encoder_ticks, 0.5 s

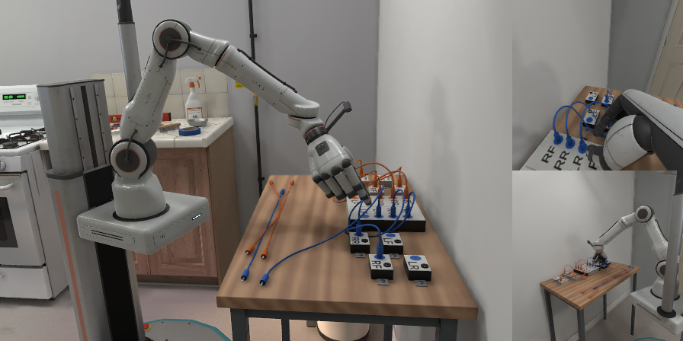R joints -28 20 109 -81 54 142, 704 168 952, 53 19 -83, 35 -94 1, 8, tips 21 46 176, 22 87 178, 9 62 104, -14 58 92, -31 56 81. Torso joints 468. Base. Camera 1008 -889 1347, -49 83 -28, 87 50 -6
1729,2270,3284,1130,2660,3658,8,21,46,176,22,87,178,9,62,104,-14,58,92,-31,56,81,468,0,0,2048

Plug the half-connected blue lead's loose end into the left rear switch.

1724,2153,3309,1191,2715,3530,7,21,45,176,22,87,178,9,62,105,-14,57,93,-30,55,84,468,0,0,2048
